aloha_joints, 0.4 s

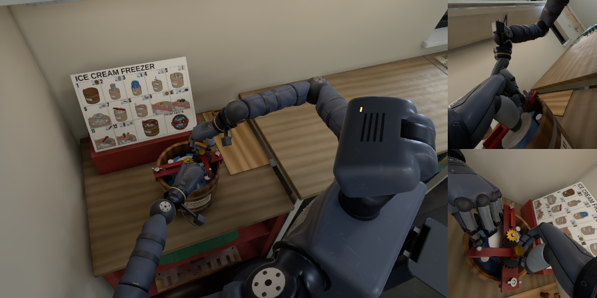R joints 78 41 -82 111 58 -64 40, 532 -72 249, 0 0 -100, 83 56 0, 14, tips 9 33 123, 23 64 125, 6 60 124, -10 43 56, -22 41 51. L joints 54 48 -77 110 136 -17 -75, 462 -8 239, 15 -66 -74, -17 72 -68, 0, tips 21 -44 80, 17 -50 125, 6 -44 74, -10 -40 67, -22 -39 60. Torso joints 724. Base. Camera 100 396 1063, 36 -51 -78, -76 -64 6
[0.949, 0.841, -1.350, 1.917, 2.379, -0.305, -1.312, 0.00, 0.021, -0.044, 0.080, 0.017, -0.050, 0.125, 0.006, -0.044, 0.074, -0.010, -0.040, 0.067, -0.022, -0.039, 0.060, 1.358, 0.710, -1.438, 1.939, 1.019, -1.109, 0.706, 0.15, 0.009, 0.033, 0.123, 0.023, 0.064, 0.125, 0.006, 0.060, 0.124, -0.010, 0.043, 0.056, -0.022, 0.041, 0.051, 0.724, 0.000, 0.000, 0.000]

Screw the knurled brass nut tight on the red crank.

[0.951, 0.834, -1.362, 1.910, 2.371, -0.301, -1.310, 0.00, 0.022, -0.045, 0.081, 0.017, -0.051, 0.125, 0.006, -0.043, 0.075, -0.010, -0.040, 0.066, -0.022, -0.039, 0.061, 1.327, 0.501, -1.421, 1.953, 0.733, -1.686, 1.547, 0.01, 0.018, 0.042, 0.122, 0.022, 0.057, 0.123, 0.005, 0.057, 0.123, -0.010, 0.044, 0.055, -0.022, 0.041, 0.051, 0.724, 0.000, 0.000, 0.000]
